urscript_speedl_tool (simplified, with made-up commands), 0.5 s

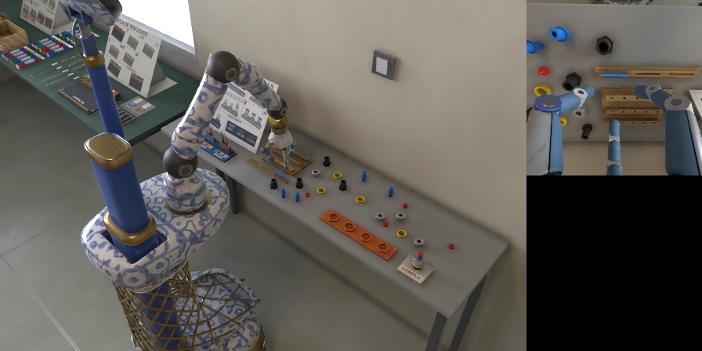R 23 1232 1505, 7 99 8, -28 -6 96, 66, tips 0 -41 147, 36 21 147, -35 20 147. Base. Camera 2099, -3 66 75, 100 4 0

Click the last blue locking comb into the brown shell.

speedl(in_tool([0.001, -0.002, 0.025, 0.00, 0.00, 0.00]), a=5)
rq_move(135)
set_thumb([0.000, 0.000, 0.000])
set_index([0.000, 0.000, 0.000])
set_middle([0.000, 0.000, 0.000])
set_base([0.000, 0.000, 0.000])
